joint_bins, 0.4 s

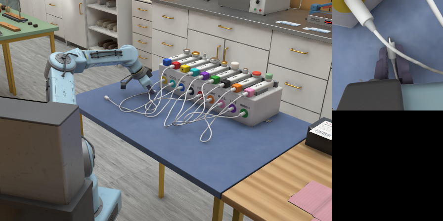R joints -35 67 -75 76 32 63 12, 727 -56 16, 28 -45 -85, -85 -53 0, 13. Torso joints 344. Camera -834 -489 706, 88 20 -44, 24 -97 2

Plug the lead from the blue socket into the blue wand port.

127 128 128 128 127 129 129 2 128
